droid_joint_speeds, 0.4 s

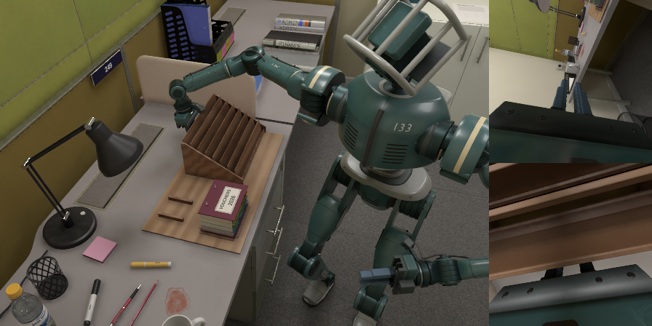R joints 95 109 -114 69 101 -82 -154, 155 -690 63, -7 20 -98, 93 37 1, 25. L joints 49 75 -99 127 -100 -29 62, 377 139 130, 64 -77 -8, -5 7 -100, 13. Torso joints 351. Base. Camera 1007 264 1047, -58 -47 -67, -62 78 -2

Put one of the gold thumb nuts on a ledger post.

[-0.15, 0.17, 0.87, 0.25, -0.29, -0.55, 0.16, 1.00, 0.00, 0.00, 0.00, 0.00, 0.01, 0.00, 0.00, 0.88, -0.001, 0.000, 0.000, 0.000]
